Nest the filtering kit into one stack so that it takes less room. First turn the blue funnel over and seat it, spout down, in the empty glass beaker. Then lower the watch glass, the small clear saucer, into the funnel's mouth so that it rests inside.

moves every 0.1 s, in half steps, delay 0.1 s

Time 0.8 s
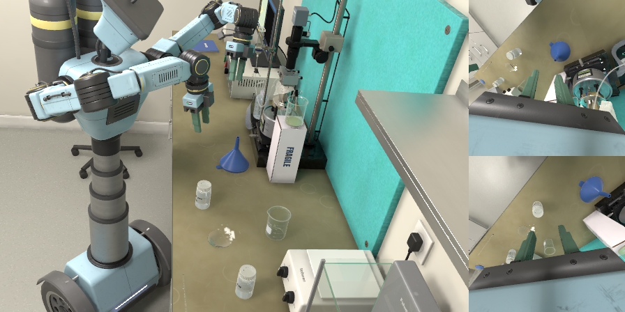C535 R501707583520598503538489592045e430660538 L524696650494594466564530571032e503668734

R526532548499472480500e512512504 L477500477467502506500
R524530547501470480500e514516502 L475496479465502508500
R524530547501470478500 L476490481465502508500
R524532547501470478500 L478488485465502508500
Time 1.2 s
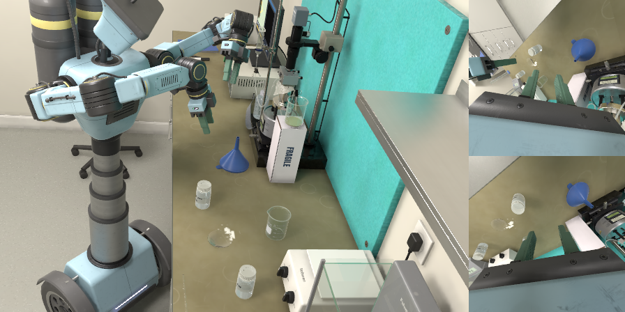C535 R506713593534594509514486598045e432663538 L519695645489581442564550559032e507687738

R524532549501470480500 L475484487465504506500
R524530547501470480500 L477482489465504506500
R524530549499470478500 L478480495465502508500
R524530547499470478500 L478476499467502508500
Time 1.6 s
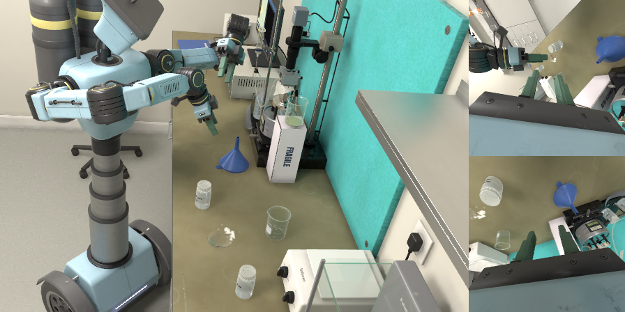C535 R512721604545587518489486598045e436669539 L514692642484562423562567541032e512712733

R524532549501470480500 L478472501467502506500
R522534547501470480500 L479470503465504506500
R522532545501472478500 L481470510465504508500
R522532547501470478500 L480468514465502508500
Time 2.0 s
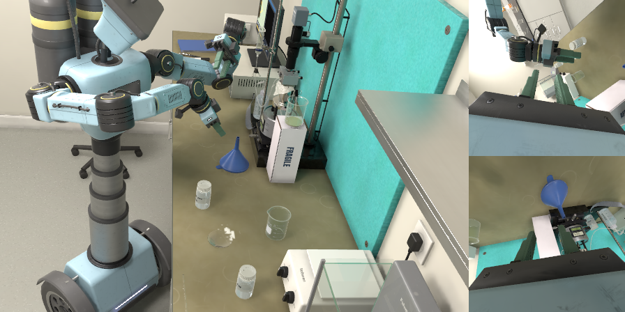C535 R517728615553579529464490593045e441676541 L509685642480539410560578520032e512729726

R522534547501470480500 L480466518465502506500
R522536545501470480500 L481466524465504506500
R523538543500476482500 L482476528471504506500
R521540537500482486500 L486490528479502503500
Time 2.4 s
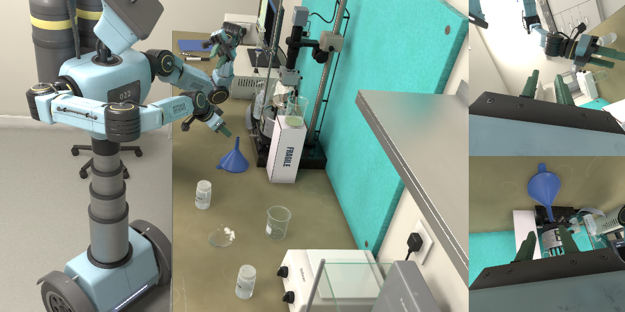C535 R522736625557571542443497582045e445685543 L505678647477513404556583498032e510743718

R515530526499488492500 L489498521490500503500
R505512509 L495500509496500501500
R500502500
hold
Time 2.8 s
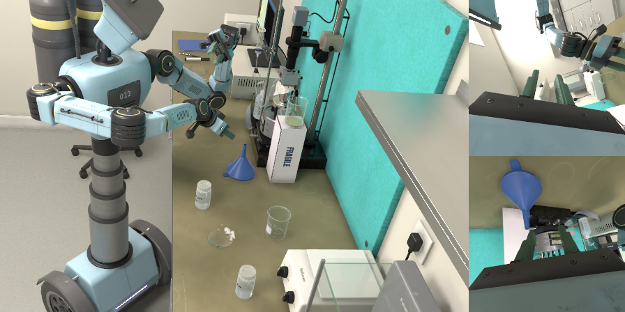C535 R524741630557568546437500578045e448690546 L503678651476505403555583491032e507749715

hold
R513506490502504498500
R532518472502508498500
R551532466502510498500
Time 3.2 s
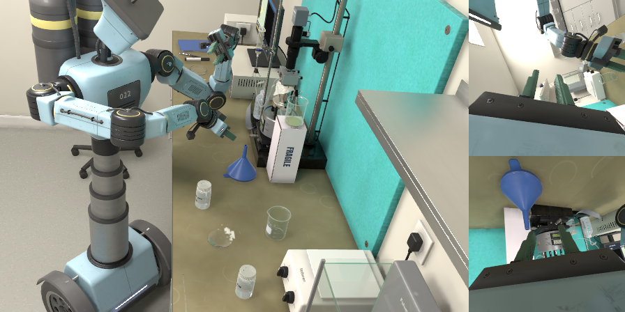C535 R527742628559567545439500579045e448691546 L503677651476505403555583491032e507749715

R563544478502512496500
R563548494502510496500
R554544507502506496490
R541536511
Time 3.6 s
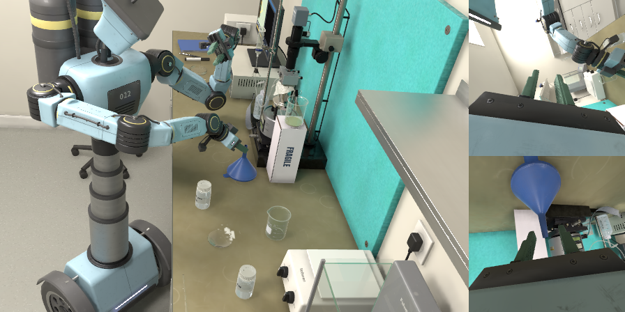C535 R539751624563565542445500584045e451699550 L503678651476505403555583491032e507749715

R530530514500502500500
R519518512
R507506507
hold
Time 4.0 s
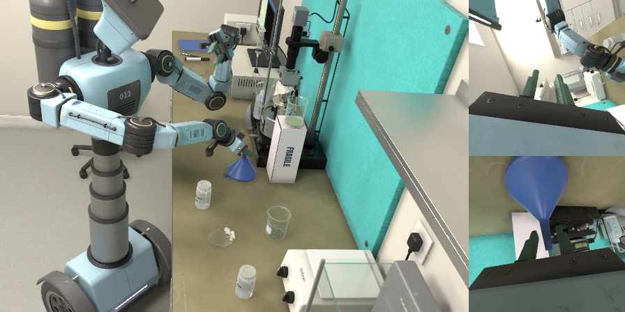C535 R545757627564565541446500584035e454704558 L503678651476505403555583491032e507749715

R500500498500500500476
hold
hold
hold
hold
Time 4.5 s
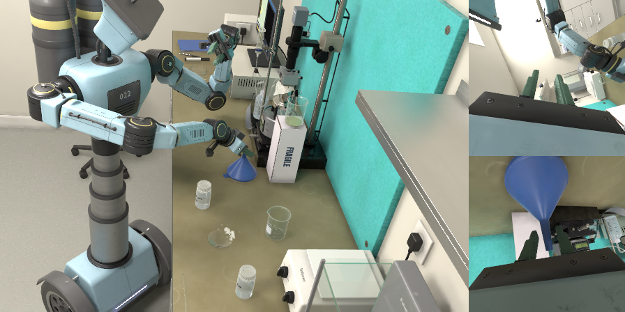C535 R545757627564565541446500584035e454704558 L503677651476505403555583491032e507749715

hold
hold
hold
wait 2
R493470491
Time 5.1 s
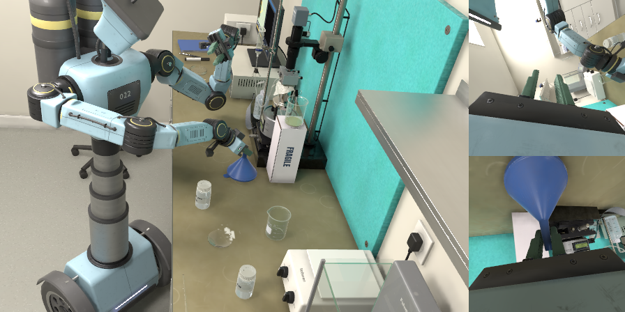C535 R545757627564565541446500584016e454704558 L503678651476505403555583491032e507749715

R484440482500500498500
R480420467507500495500
R478414455514500488500 L501500496
R479416447521500480500 L504502482500500498500
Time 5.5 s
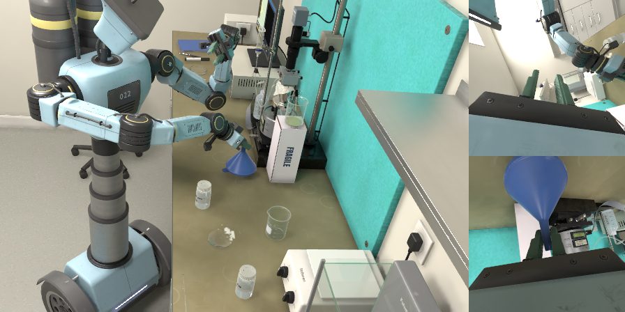C535 R542746623565563542446499584016e451698551 L503677651476505403555583491032e507749715

R479426443525498477500 L508506467499502494500
R481436441527498475500 L515508447498502486500
R484442439527500475500 L519510434495500479500
R484446435527500475500 L519512428493500475500
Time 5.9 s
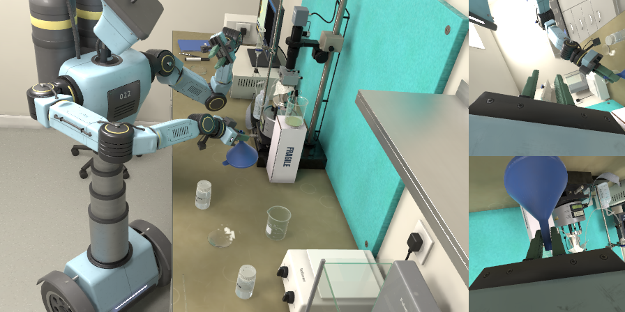C535 R538729610574543552445493583016e441698534 L505679643475506403559580490032e509749713

R482448433528500473500 L520510426491502473500
R483452429528500473500 L520510426492502471500
R483458427527500475500 L520512426492502471500
R483460427527500475500 L517510428492502469500
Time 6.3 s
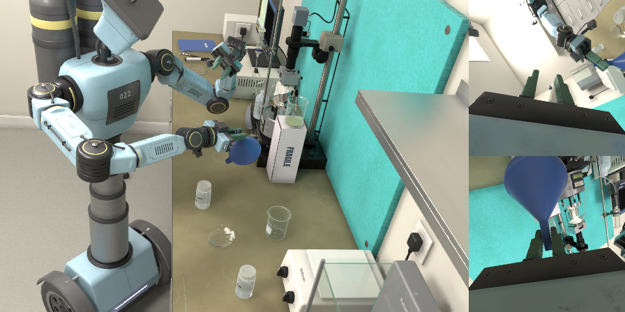C535 R534718595580516558444487582016e428705522 L509681627475505403574566484032e512748707

R481462425528500473500 L517510428492502469500
R482464421528500473500 L518510426492502471500e515504445
R482466419528498473500 L520512424492502471500e514504441
R482466421527498475500 L518510426492502471500e513502447
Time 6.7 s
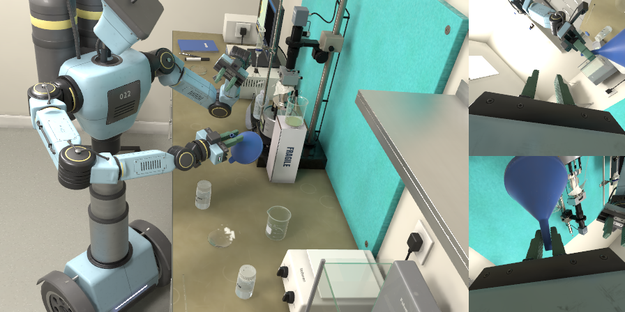C535 R530709578580488558441481578016e419707516 L513684611474506404586546479032e517748696

R480468421527500475500 L517510428492502471500e511500447
R480470419528500473500 L516510425492502471500e507500442
R480472417528500473500 L516510425492502471500
R482474417527500475500 L516510425492500471500
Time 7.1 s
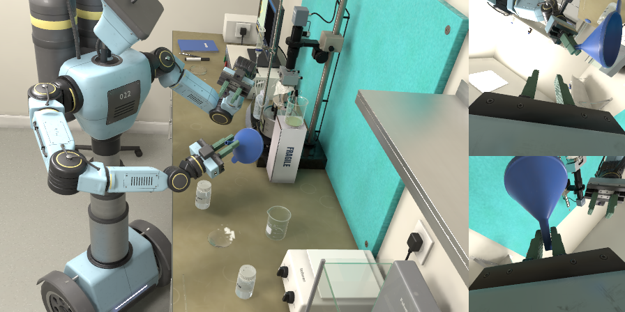C535 R526702560575461554436477573016e414710513 L517686594473506404594524475032e519748684

R480476417528500473500 L516512425492500471500
R481478415528500473500 L514512425492502469500
R481480415527500475500 L514510425492502471500
R481478415527502475500 L511510427492502471500
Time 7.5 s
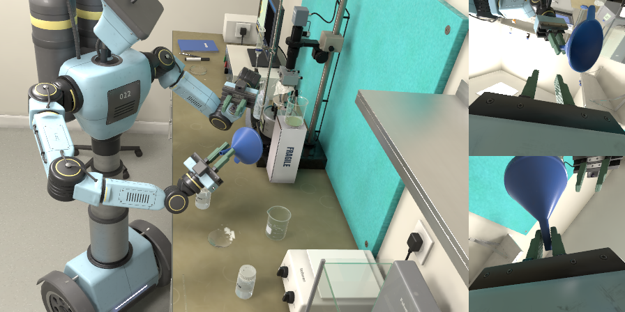C535 R522697542565438543431476568016e413716514 L520688578472506404596500472032e520746672

R479480413528502473500 L509510427492502471500
R479484413527500475500 L507510426492502471500
R479486411525500477500 L506510424492502471500
R482488417518500482500 L503508428493500475500
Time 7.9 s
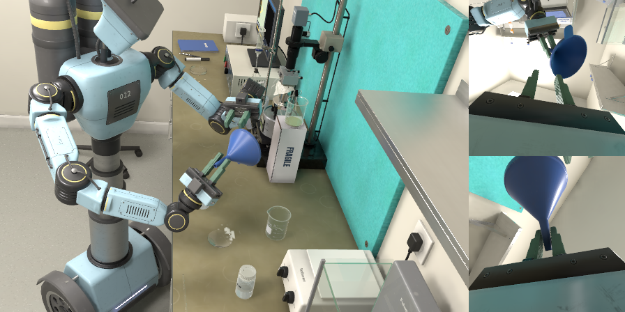C535 R517693522552419528427476564016e417722518 L523691561472506404593477471032e520744660

R486490434511500489500 L501508434495500479500
R493494463 L497506443496500485500
L494504455497500492500
L495502475
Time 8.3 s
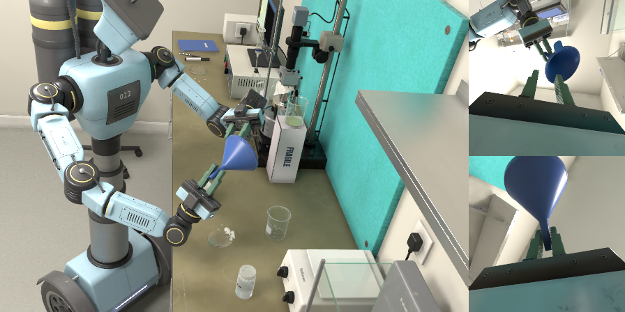C535 R514691508544413520425476561016e421723521 L523692546472507404587461471032e518740650

R500500502 L499500494
hold
hold
L494500483
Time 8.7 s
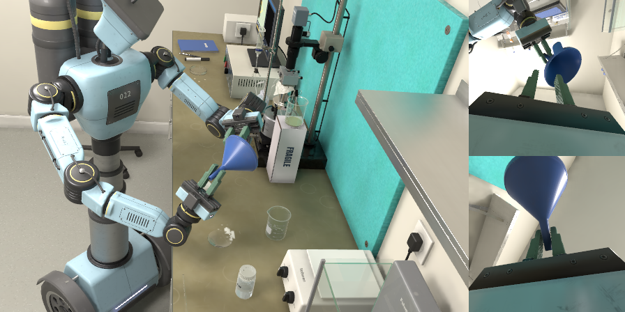C535 R514691508544413520425476561016e421723521 L522693543472507404587459471032e517740648

L487502464
L483502458
L485502460500498502492
L488502466
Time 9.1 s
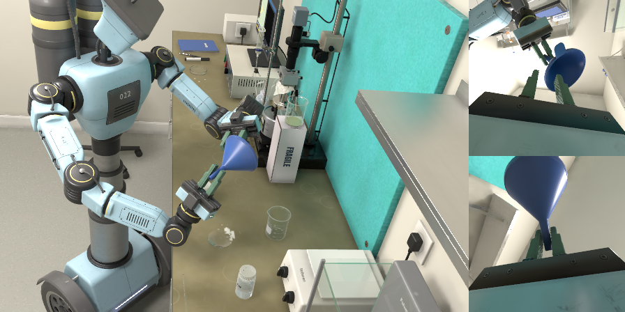C535 R514691508544413520425476561016e421723521 L520693537472507404587459471032e516738643

L491502473
L496500483
hold
hold
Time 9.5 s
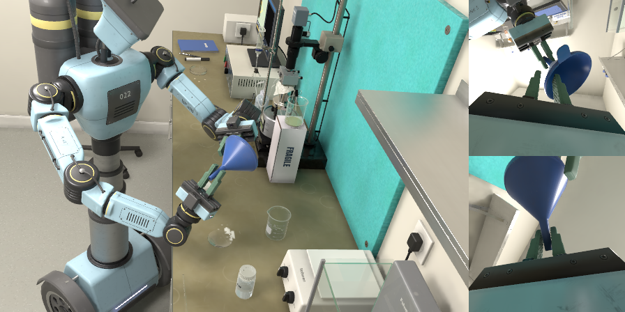C535 R514691508544413520425476561016e421723521 L518693531472507404587460472024e514737639

L500500502500500500476
hold
hold
L500500500
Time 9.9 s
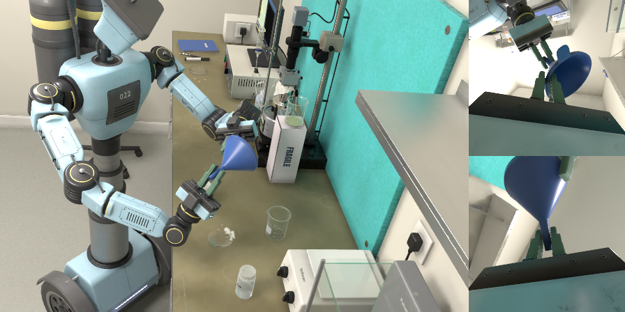C535 R514691508544413520425476561017e421723521 L518693531472507404587460472007e514737639

hold
R500500500500500498500
hold
hold
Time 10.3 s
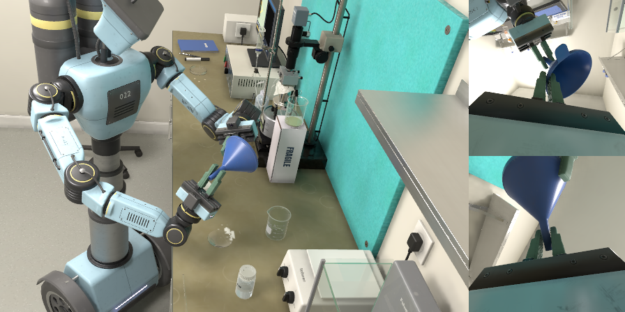C535 R514691508544412520425476561016e421723521 L518693531472507404587460472006e514737639

R500500500500500500520
hold
hold
hold
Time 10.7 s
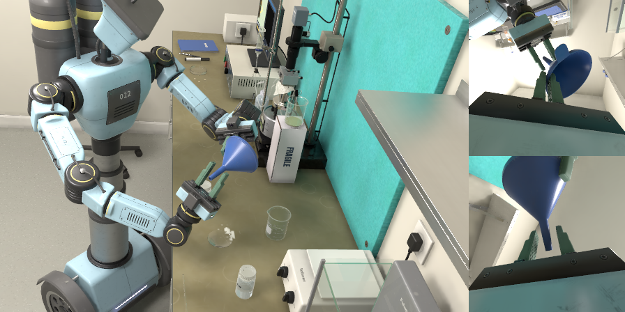C535 R514691508544412520425476562036e421723521 L518693531472507404587460472006e514737639

R496500498
R480506481
R464510465 L504504501500500498500
R449512457 L519520509507500493500
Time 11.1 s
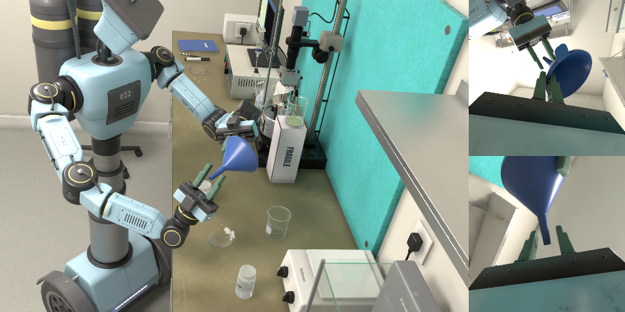C535 R511692505544412520425477562036e420723520 L518693531472507404587460472006e514737639

R441510458 L538536519516500486500
R440504464e445492473 L543538524523500479500
R443500472 L538534521527500475500
R448498479 L534532518529500476500
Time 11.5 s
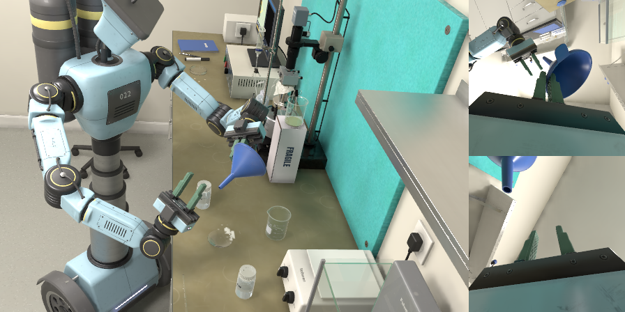C535 R499693497544412520425476562036e409723514 L526700535474522406582453467006e518734643

R453496486 L536530519527498475500
R463494491 L538530519527498475500
R471494494 L536530521527500475500
R482496498 L536530521527500475500
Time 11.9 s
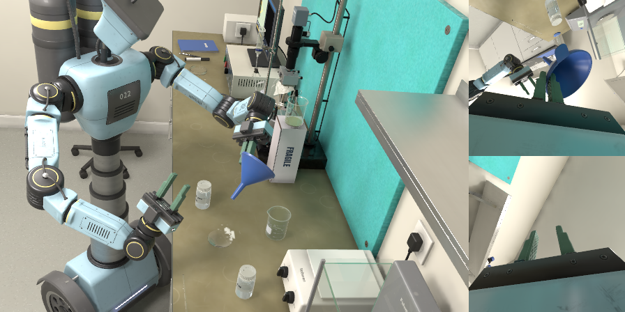C535 R489692494544412520425476561036e399722510 L534707539482546413573447457006e523726645

L538528519529498476500
L538528519529498476500
L538528519528500473500
L538526521528500473500
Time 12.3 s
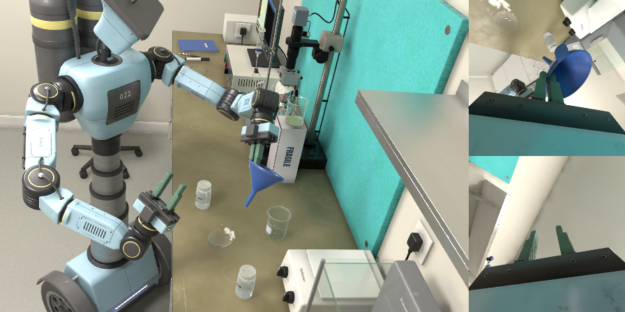C535 R488692494544412520425476562036e397721510 L543713544493566426563445445006e525718645

L538524521527498475500
L538526521527498475500
L536526519527500475500
L536524519527500475500
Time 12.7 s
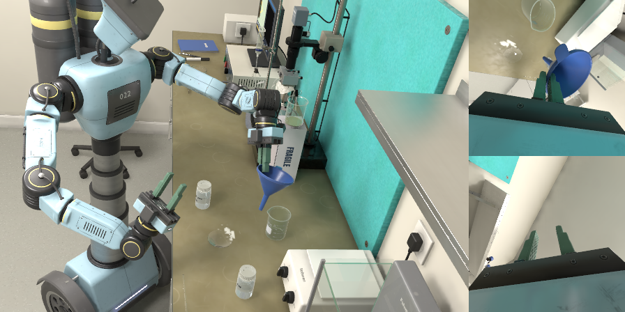C535 R488692494544412520425477561036e397721510 L551719549508581441553447434006e526711644

L536522519527498475500
L538526521525498479500
L538524519518500482500
L525516513509500489500
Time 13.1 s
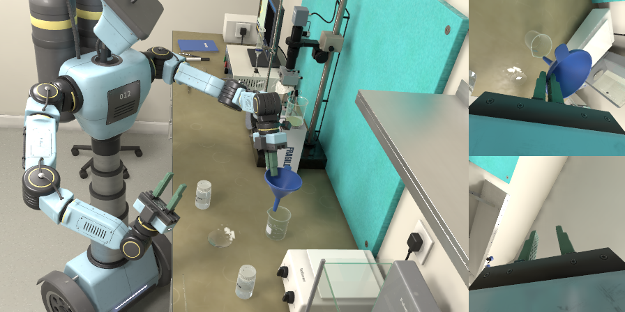C535 R488692494544412520425477561036e397721510 L560724554522588458546453425006e525707641

hold
L500500500
hold
L500504498
L502528500
